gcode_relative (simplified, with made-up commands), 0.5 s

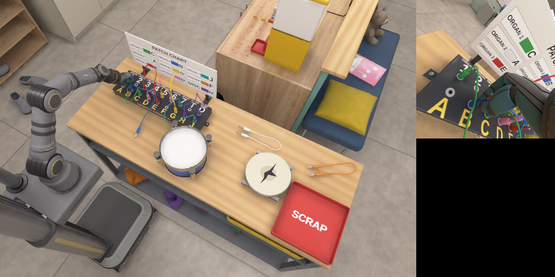R 600 48 83, -1 -9 -100, 97 -25 2, 0, tips 12 30 104, 14 44 104, 6 37 54. Base. Camera 12 -745 1259, 39 22 -89, 49 -87 0

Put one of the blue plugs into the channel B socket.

G91 G1 X1.3 Y-0.1 Z18.1
M100 (thumb) -0.3 -9.9 3.1
M100 (index) -1.3 10.7 3.5
M100 (middle) 0.0 0.6 2.5
